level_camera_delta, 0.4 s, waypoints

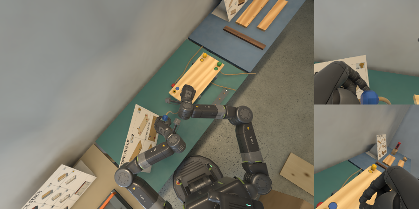R 33 983 409, -15 92 37, 40 -29 87, 0, tips 14 42 123, 19 52 126, 7 44 68, -10 41 61, -21 40 55. L -80 953 234, 16 77 62, 97 0 -26, 14, tips 15 -27 124, 15 -65 125, 7 -45 62, -10 -43 56, -22 -42 51. Base. Camera 2162, -12 94 32, 99 13 0

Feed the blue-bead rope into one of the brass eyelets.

R502493504t500503499i500498499m500500500r500500500l500500500 L502493505500500500487t502475492i504525490m500500500r500501500l501501501 B500500500
